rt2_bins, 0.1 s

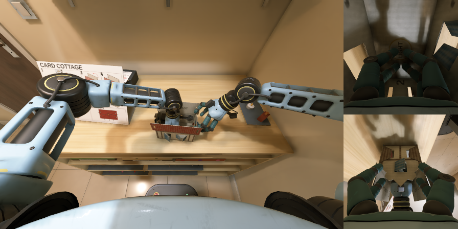R 406 -126 119, 6 50 -87, -99 12 0, 70, tips 18 -43 130, 19 43 130, -19 43 130, -19 -43 130. L 420 -6 17, 0 -1 -100, -99 12 0, 9, tips 17 13 131, 19 -12 131, -19 -9 131, -19 10 131. Base. Head 0 54. Camera 123 -1 553, 59 0 -81, 0 -100 0

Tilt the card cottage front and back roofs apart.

0 128 128 128 128 128 128 94 128 128 128 128 128 128 128 128 128 128 128 128 128 128 128 128 128 128 255 128 128 128 128 128 128 128 126 128 128 129 128 128 128 128 128 128
